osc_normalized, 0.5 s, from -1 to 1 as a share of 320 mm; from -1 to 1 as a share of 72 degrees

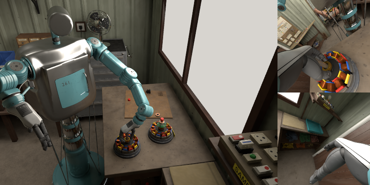R 451 -375 437, 0 0 -100, 100 0 0, 96, tips 15 -12 123, 21 106 124, 4 106 125. L 470 82 83, 0 1 -100, 50 87 1, 32, tips 14 -23 124, 24 -71 126, 6 -70 126. Base. Camera 1038 -567 960, -51 67 -54, 79 62 2

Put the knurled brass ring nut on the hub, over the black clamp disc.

[0.000, 0.000, 0.000, 0.000, 0.000, 0.000, -1.00, 0.000, 0.000, 0.000, 0.000, 0.000, 0.000, 0.000, 0.000, 0.000, -0.005, 0.003, -0.002, -0.001, -0.002, 0.714, 0.22, 0.000, 0.010, 0.000, -0.001, -0.013, -0.001, 0.000, -0.012, -0.002, 0.000, 0.000, 0.000]
